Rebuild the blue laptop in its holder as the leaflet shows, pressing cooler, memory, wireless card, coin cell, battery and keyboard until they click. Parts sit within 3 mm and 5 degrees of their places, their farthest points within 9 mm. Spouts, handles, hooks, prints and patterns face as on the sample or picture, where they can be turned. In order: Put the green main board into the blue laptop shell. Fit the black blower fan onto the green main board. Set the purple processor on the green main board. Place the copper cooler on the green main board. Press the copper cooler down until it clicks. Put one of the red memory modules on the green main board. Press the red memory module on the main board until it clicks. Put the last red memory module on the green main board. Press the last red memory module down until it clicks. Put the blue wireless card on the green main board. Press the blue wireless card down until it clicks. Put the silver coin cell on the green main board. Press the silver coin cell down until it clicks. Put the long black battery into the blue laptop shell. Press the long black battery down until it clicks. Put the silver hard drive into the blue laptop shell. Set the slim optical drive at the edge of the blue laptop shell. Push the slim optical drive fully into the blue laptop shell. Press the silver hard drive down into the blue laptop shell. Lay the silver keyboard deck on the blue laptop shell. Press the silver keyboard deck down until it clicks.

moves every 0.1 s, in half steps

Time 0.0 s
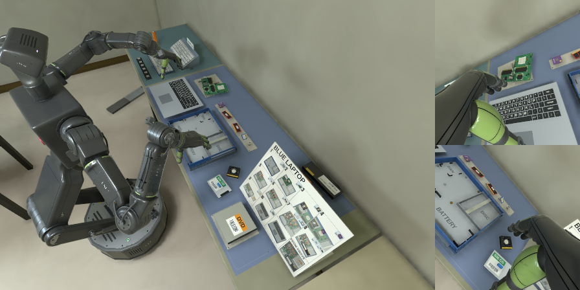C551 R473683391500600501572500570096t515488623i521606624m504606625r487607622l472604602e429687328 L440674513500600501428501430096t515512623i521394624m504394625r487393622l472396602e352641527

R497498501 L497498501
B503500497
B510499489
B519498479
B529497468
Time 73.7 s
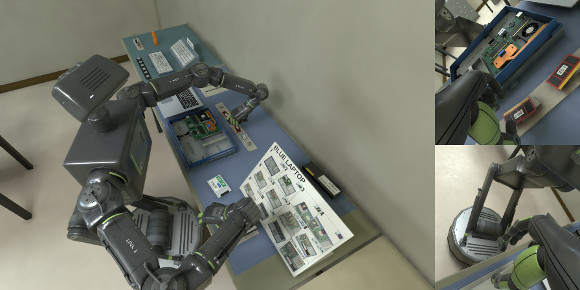C551 R495713329500600500407500536056t515511624i524582626m506583625r490540566l478539560e471649269 L523726471500600500596500528024t516480607i516426608m507456574r490459566l478461560e478656479

L497512501
L497500501500498500500
hold
hold
L495516497
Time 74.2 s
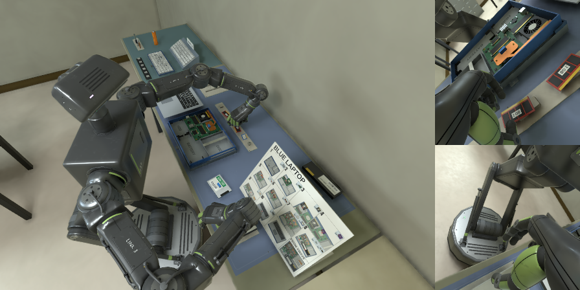C551 R495713329500600500407500536056t515511624i524582626m506583625r490540566l478539560e471649269 L523727471500600500595500531024t516480607i516426608m507456574r490459566l478461560e478658480

L494534494
L496534495500502500500
L497524498
L496512499
L497502501
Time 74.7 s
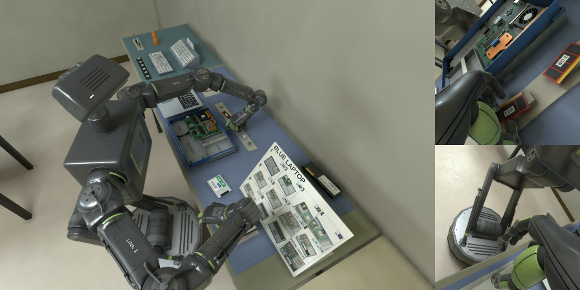C551 R495713329500600500407500536056t515511624i524582626m506583625r490540566l478539560e471650269 L523734470500600500595500530024t516480607i516426608m507456574r490459566l478461560e479662478

hold
Lt501494499i501505499
hold
Li501505500
Li500505500
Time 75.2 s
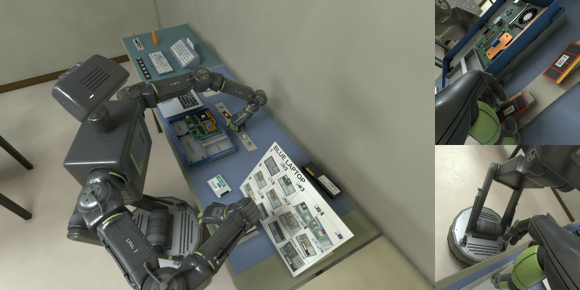C551 R495713329500600500407500536056t515511624i524582626m506583625r490540566l478539560e471650269 L523734470500600500595500530015t517474606i517432608m507456574r490459566l478461560e479662478

Li500505500
Lt500501500i500502500
Li500501499r500500499l501500499
Lt500498499i500502498m500500497r500500497l501500497
Lt500498499
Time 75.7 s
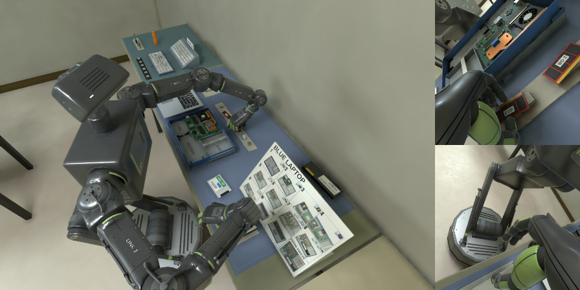C551 R495713329500600500407500536056t515511624i524582626m506583625r490540566l478539560e471650269 L523734470500600500595500530015t517475606i517434607m507456572r490459564l479461558e479662478

Lt500497499i500505499m500500497r500500497l501500497
Li501505499m500500497r500500497l500500498
Lm500500497l500500498
Lm500500497r500500497l500499498
Lm500500497
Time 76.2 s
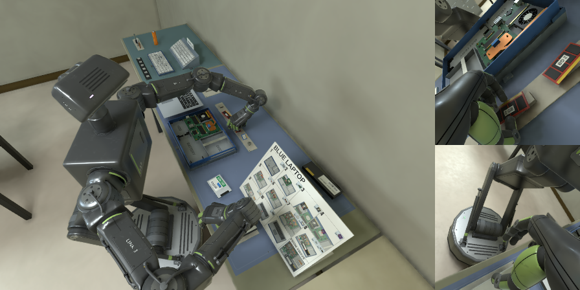C551 R495713329500600500407500536056t515511624i524582626m506583625r490540566l478539560e471650269 L523734470500600500595500530014t517474606i518434608m507456568r490460560l479460554e479662478

L498492499
L498484499m500500497r500499498l500499498
L498480499
L497476501
L497464501m500499500r499499499
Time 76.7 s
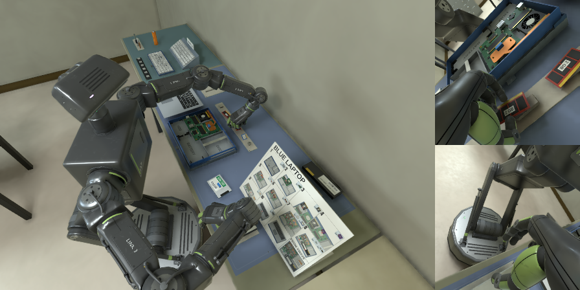C551 R495713329500600500407500536056t515511624i524582626m506583625r490540566l478539560e471650269 L523731470500600500595500530014t517474607i518434608m507456564r490459558l479459552e478659479

L498454499
L498452499
L496458499
L498474499
L498490499
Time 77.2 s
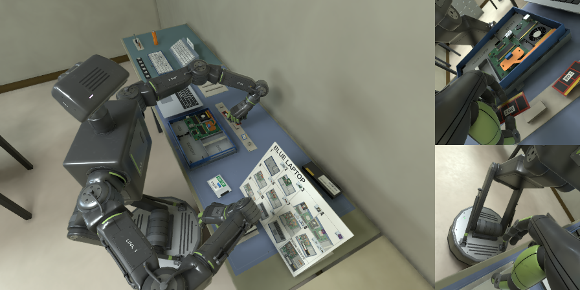C551 R494713329500600500407500536056t515511624i524582626m506583625r490540566l478539560e471649269 L523721470500600500595500530015t517474607i518434608m507455565r490458557l478459552e477654481

hold
hold
B499500501
B496501510
B489503527
B481505544
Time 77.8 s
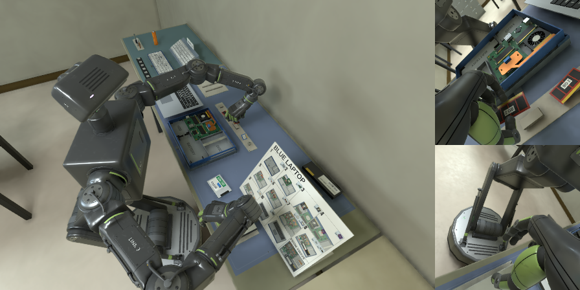C551 R495713332500600500405500533056t515511624i524582626m506583625r490540566l478539560e473649272 L518721474499600501594500533015t517474607i518434608m507455565r490458557l478459552e471654484

B475505556
B472506561
L496498499 B474506559
B478505551
B484503537
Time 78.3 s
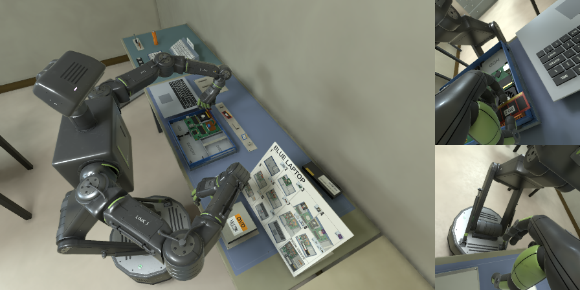C551 R488712355501600500401501512056t515511624i524582626m506583625r490540566l478539560e481649291 L480720499500600500585500553015t517474607i518434608m507455565r490458557l478459552e434654498

L505500496500500500500 B492501518
hold
hold
hold
hold
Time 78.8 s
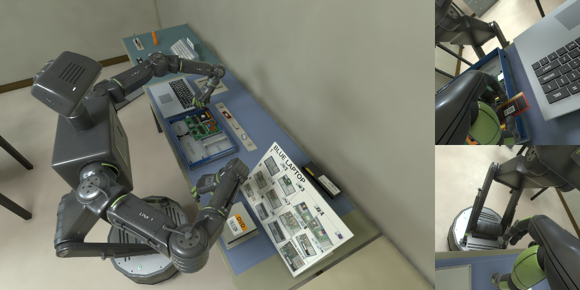C551 R488713357500600500400500509056t515511624i524582626m506583625r490540566l478539560e482650293 L476721500500600500583500555015t517474607i518434608m507455565r490458557l478459552e429654499

hold
L493498496500516500500
L496498492500532500500
L498498489500538500500
L495498489500536500500
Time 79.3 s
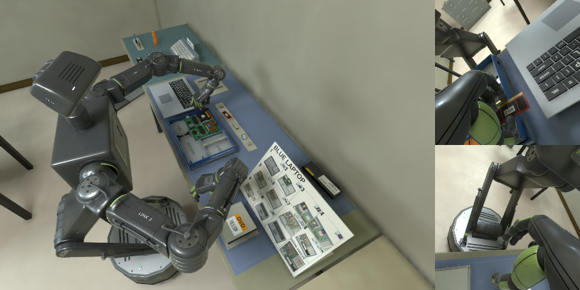C551 R487713358500600500400500509056t515511624i524582626m506583625r490540566l478539560e482649293 L475721499500600500592500539015t517474607i518434608m507455565r490458557l478459552e429653498

L492498490500536500500
L493498493500538500500
L493498493500538500500
L494498491500536500500
L494498491498536499500
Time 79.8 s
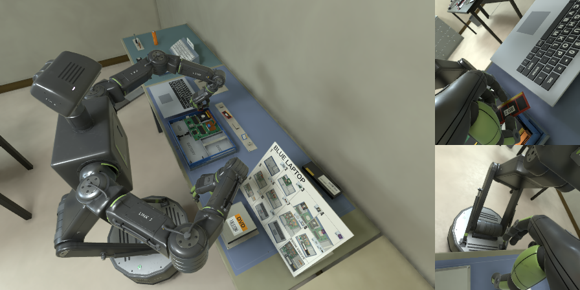C551 R487713358500600500400500509056t515511624i524582626m506583625r490540566l478539560e482650293 L474721497500600500600500504015t517474607i518434608m507455565r490458557l478459552e429651498

L494498491498536499500
L493498493500536500500
L494498491500538500500
L494498491500536500500
L494498491500536500500
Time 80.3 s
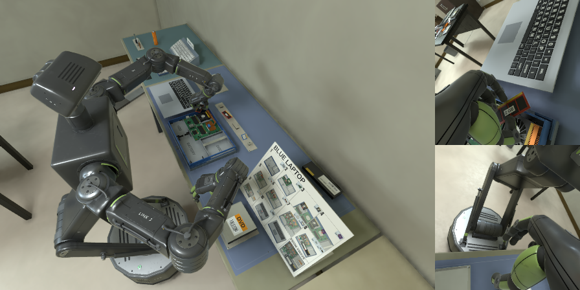C551 R487713358500600500400500509056t515511624i524582626m506583625r490540566l478539560e482650293 L473721495500600499596500473015t517474607i518434608m507455565r490458557l478459552e427649499

L493498493500536500500
L493498493500538500500e494482501
L494498491500538500500e494482501
L496498492500536500500
L496498492498536499500
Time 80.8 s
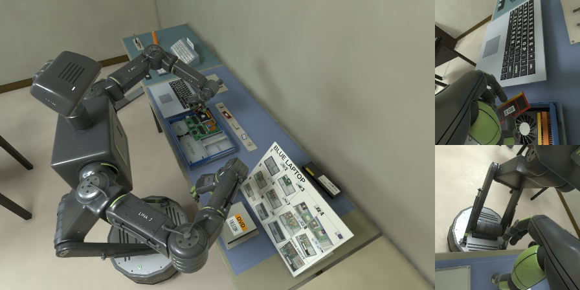C551 R487713358500600500400500509056t515511624i524582626m506583625r490540566l478539560e482649293 L471721493499600500579500439015t517474607i518434608m507455565r490458557l478459552e426645500

L494500491498536499500
L493500493500536500500
L493498493500538500500
L494498491500538500500
L494498491500536500500
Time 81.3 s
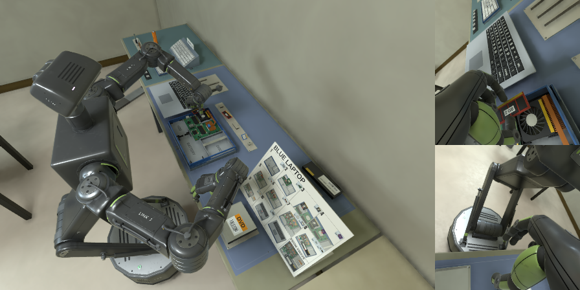C551 R487713358500600500400500509056t515511624i524582626m506583625r490540566l478539560e482649293 L470721491499600499553500415015t517474607i518434608m507455565r490458557l478459552e423643502

L496498492500536500500
L494498494500536500500
L493498493500536500500
L494500491498538499500
L494500491498538499500
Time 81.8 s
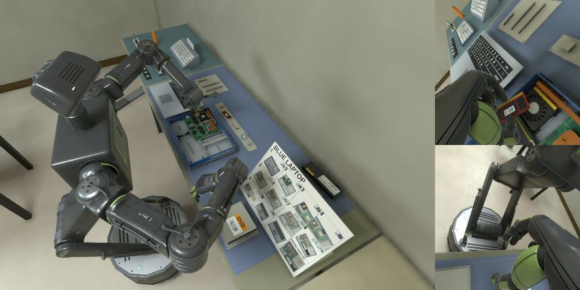C551 R487713358500600500400500509056t515511624i524582626m506583625r490540566l478539560e482649293 L469721489499600499520500402015t517474607i518434608m507455565r490458557l478459552e418642504

L494498491500536500500
L493498493500536500500
L494500491500536500500
L494500491498536499500e474506514
L494498494499536497500e471512515
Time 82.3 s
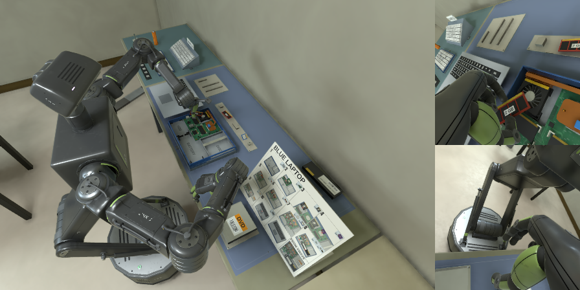C551 R487713358500600500400500509056t515511624i524582626m506583625r490540566l478539560e482650293 L468722487498600499485499401015t517474607i518434608m507455565r490458557l478459552e412642507

L494498494501536498500e471510515
L494498491500538500500
L494500491500538500500e465516517
L496500492498536499500e462520518
L494502494498536499500
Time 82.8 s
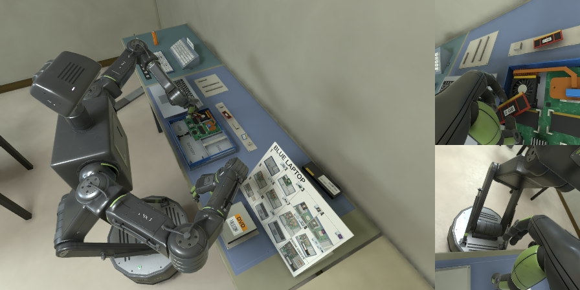C551 R487713358500600500400500509056t515511624i524582626m506583625r490540566l478539560e482649293 L467722485498600500455500411015t517474607i518434608m507455565r490458557l478459552e403645512

L493500493500536500500
L494500491500536500500
L494502491500538500500e462514511
L494502494501538498500e460522510
L496504495499536497500e461520508
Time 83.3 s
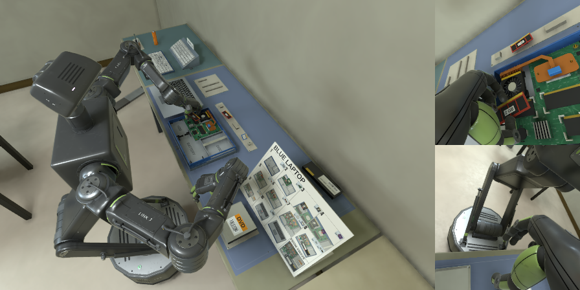C551 R487713358500600500400500509056t515511624i524582626m506583625r490540566l478539560e482650293 L466723483498600501425500434015t517474607i518434608m507455565r490458557l478459552e393649515

L498504496498536499500
L498506499500534500500
L500502500500522500500
hold
L498498499
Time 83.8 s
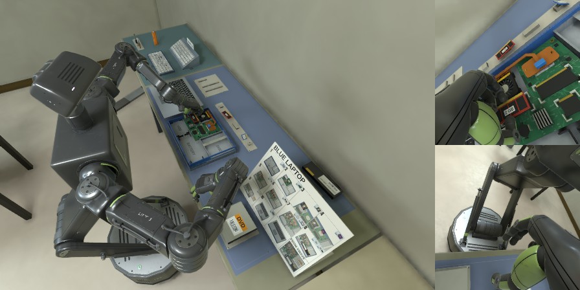C551 R487713358500600500400500509056t515511624i524582626m506583625r490540566l478539560e482650293 L466724483498600501411499454015t517474607i518434608m507455565r490458557l478459552e387650516

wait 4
L499498497
hold
hold
hold
L501502503498502492500
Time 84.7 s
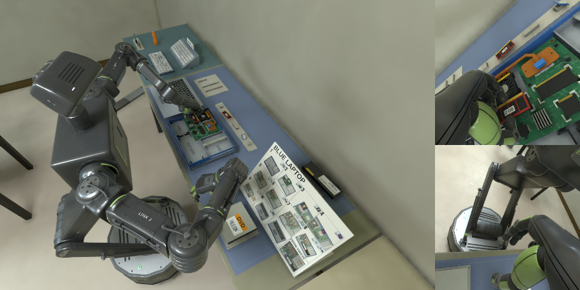C551 R487713358500600500400500509056t515511624i524582626m506583625r490540566l478539560e482650293 L466724482498600501411499453015t517474607i518434608m507455565r490458557l478459552e387650516

L501506506496502485500e468526505
L499510504496502488500
L499512502
L500514500
L500512500
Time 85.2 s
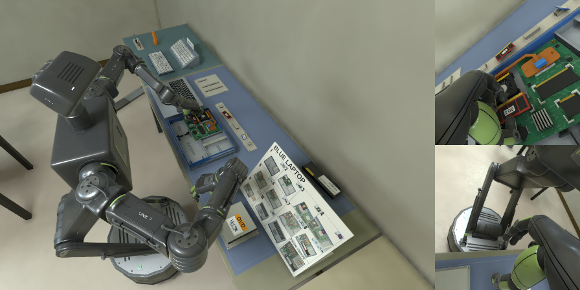C551 R487713358500600500400500509056t515511624i524582626m506583625r490540566l478539560e482650293 L467727483506600499411505455015t517474607i518434608m507455565r490458557l478459552e383654516

L498508499
Li500504499
Lt500499500i500501500
L498498499t500501500i500499500
Lt500504501i500497500
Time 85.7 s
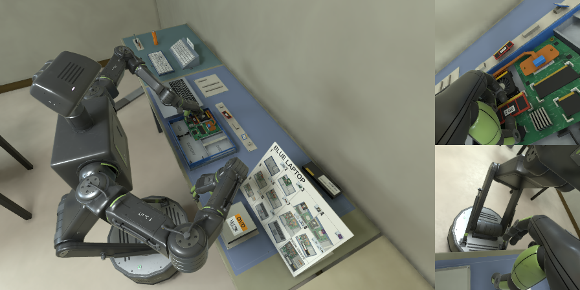C551 R487713358500600500400500509056t515511624i524582626m506583625r490540566l478539560e482650293 L467729483506600499411505455015t517474607i517433608m507455565r490458557l478459552e383655516

Lt500505501i500496500
Lt500503500i500496500m500501504r500500502l500501502
Lm500500506l501502503
Li499499499m500500506r501503504l500501505
Lt499499499m500501505r501503504
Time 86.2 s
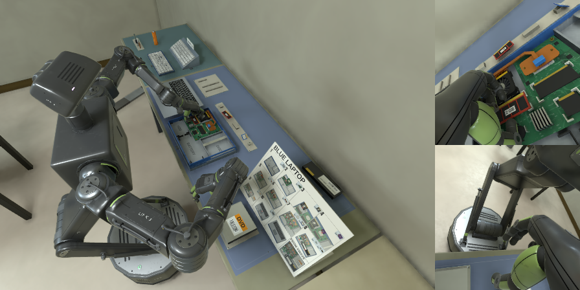C551 R487713358500600500400500509056t515511624i524582626m506583625r490540566l478539560e482650293 L467729483506600499411505455021t517478607i517429608m507456570r490459560l479461555e383655516

Ll500500503
Lm500501502r500500502
Lr500500502l500500502
hold
Lm500500501r500500502l501500501
L498492499r499499502
L498488499t501495500i501505500
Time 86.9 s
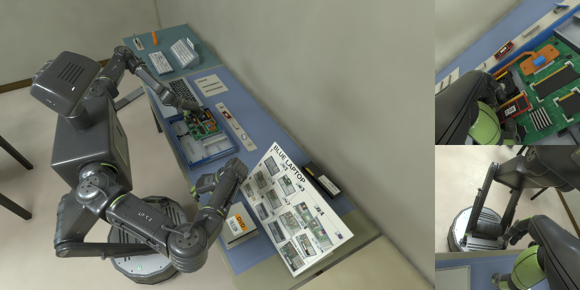C551 R487713358500600500400500509056t515511624i524582626m506583625r490540566l478539560e482650293 L467729483506600499411505455020t516477606i517429607m507457574r490461565l479461559e383655516

hold
L498496499i501505500
Li500505500
Lt500499500
Lt500498500
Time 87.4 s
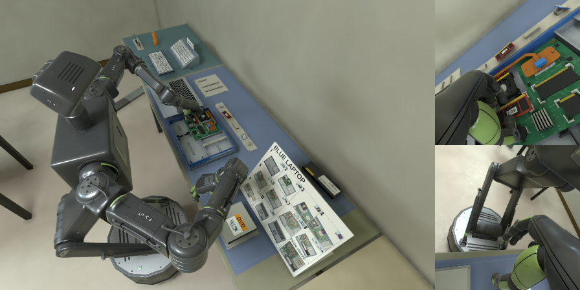C551 R487713358500600500400500509056t515511624i524582626m506583625r490540566l478539560e482650293 L467728483506600499411505455011t517472606i518436607m507457574r490460566l479461559e383655516

Lt500497500
Lt500499499i500502499m500500499r500499499
Lt500499500i500500501m500499500r500499500
L499500497501500506500t500499500i500502500m500500499r500500499
L498504496502502511500t500500501i500499500m500500501r500500501
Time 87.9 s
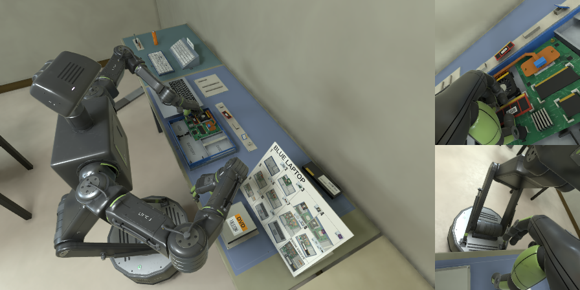C551 R487713358500600500400500509056t515511624i524582626m506583625r490540566l478539560e482650293 L467728483504600499411503455008t517469606i518438608m507457574r490460566l479461559e384654516

L499510497502502508500
L499516497i500499500
L497520498t501500500
L497526501t501500501
L497532501t501501502i500499501
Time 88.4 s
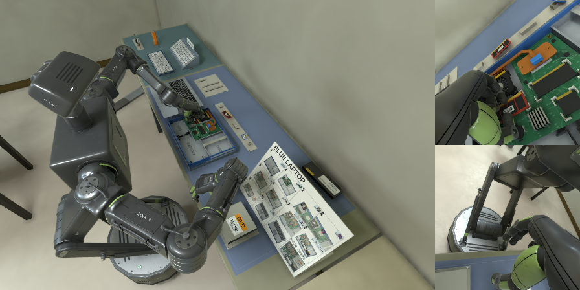C551 R487713357500600500400500509056t515511624i524582626m506583625r490540566l478539560e482650293 L467730483502600500410502456006t517468604i518437606m507457575r490460567l479461559e386655516

L496536499t501499502i500501501m500500499r500500498
L497536501499500504500t501498502i500503501m500500497r500500497l500500497
L497534501
Lm500500497r500500497
L496532502m500500497r500500497l501499498
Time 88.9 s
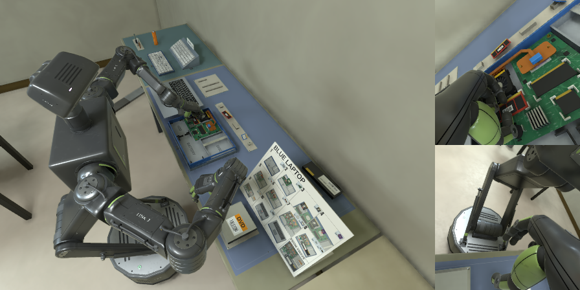C551 R487713357501600500400500509056t515511624i524582626m506583625r490540566l478539560e482650293 L467730483503600501410503456005t517467603i518437605m507457571r490460563l479461557e386655516

L496522502
L496510502m500500497r500500498l500500498
L497496501t501502503i500500502m499500500r500499500l501500500
L497484501t500505503i499496502m500500503r500500502l501501502
L497484501t500508503i499493501m500500506r500500504l501502503
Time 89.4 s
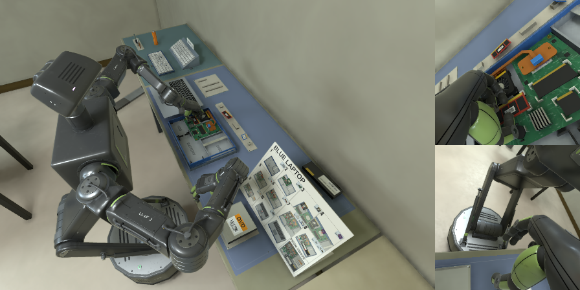C551 R488713358500600500400500509056t515511624i524582626m506583625r490540566l478539560e482650293 L467728483500600500410500456009t517470606i518436607m506457571r490460562l479461556e386654516

Lt500507502r500500504
L497494498t500504500r500500502l500500502
Lr500500502l500500501
hold
Ll500500501
L498494499
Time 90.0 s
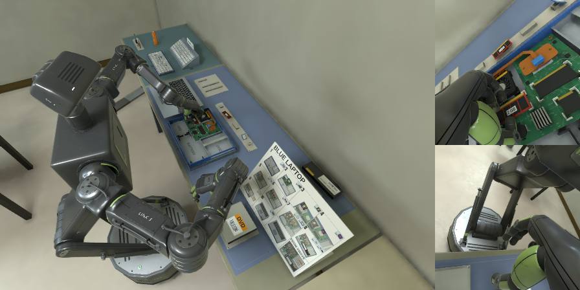C551 R487713358500600500400500509056t515511624i524582626m506583625r490540566l478539560e482650293 L466728483500600500410500456016t517475607i517431607m506457574r490460566l479462559e385654516

L498488499l500499501
L498482499
L498480499e498490499
L506474502t499505500i499495500e503484499
L520462506500496500500
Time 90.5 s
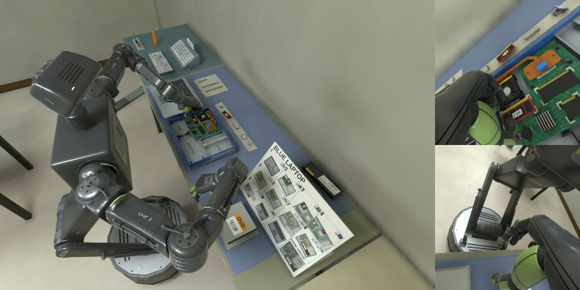C551 R487713358500600500400500509056t515511624i524582626m506583625r490540566l478539560e482649293 L467722483500600500411500455020t517478607i517429608m506457574r490460567l479461560e384652516

L542462516500494500500
L568476528500494500500t500501500i500499500
L587488536500492500500
L594494539500492500500
L593498540501492498500e574492479
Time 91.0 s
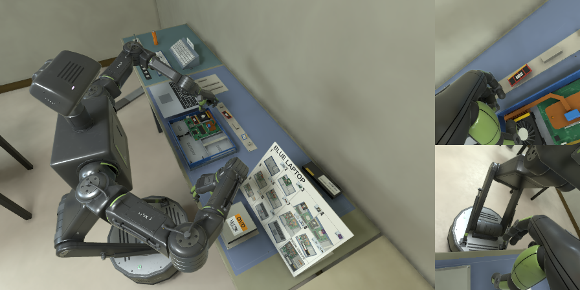C551 R487713358500600500400500509056t515511624i524582626m506583625r490540566l478539560e482649293 L489718492500600500414500449023t516480607i517427608m506457574r490460567l479461560e398648514

L592500539501490498500e574494475
L586506537501492498500e571502473
L574520533501492498500e566514472
L552534523501494498500e552518477
L526544512501494498500
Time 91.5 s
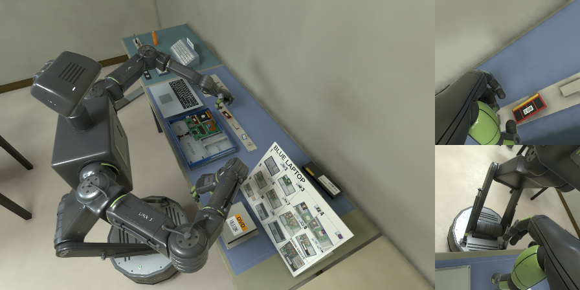C551 R487713358500600500400500509056t515511624i524582626m506583625r490540566l478539560e482650293 L508724500500600500418500443023t516480607i517427608m506457574r490460567l479461560e416650507

L505536503
L497516501
hold
hold
hold
L498516499500502500500
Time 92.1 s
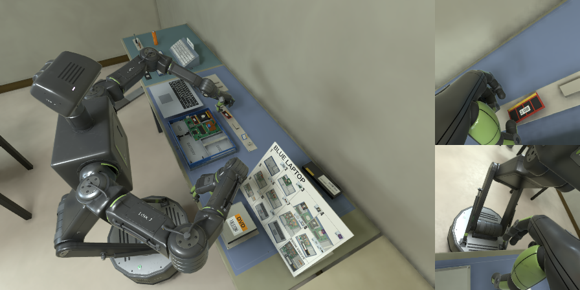C551 R487713358500600500400500509056t515511624i524582626m506583625r490540566l478539560e482650293 L508727501500600500418500442023t516480607i517427608m506457574r490460567l479461560e418652506

L498532496
L498534496500502500500
L498522499
L497510501
hold
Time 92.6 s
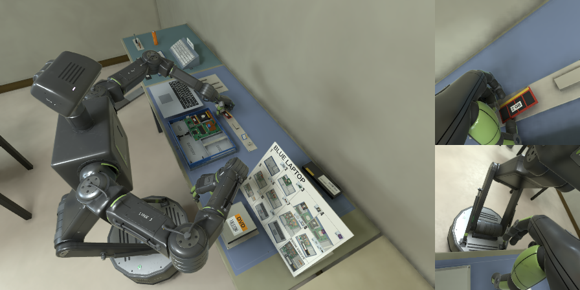C551 R487713358500600500400500509056t515511624i524582626m506583625r490540566l478539560e482650293 L509734500500600500417500444023t516480607i517427608m506457574r490460567l479461560e419655505

hold
Lt501495500i501505500
hold
Li500505500
Lt500498500i500505500
Li500505500
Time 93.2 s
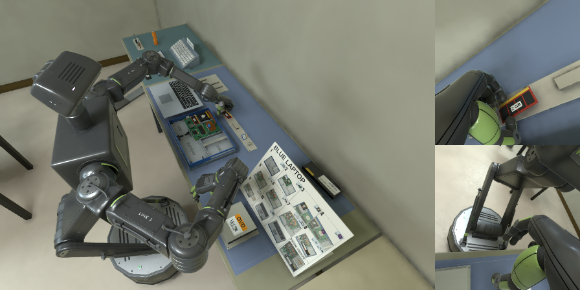C551 R487713358500600500400500509056t515511624i524582626m506583625r490540566l478539560e482650293 L509734500500600500417500444015t517475607i517432608m506457574r490460567l479461560e419655505

Lt500498500i501505500
Lt500501499i500501499
Lt500498498i501503498m500500499r500499498l500500499
Lt500496498i501504498m500500497r500500497l500500497
Ll501500497
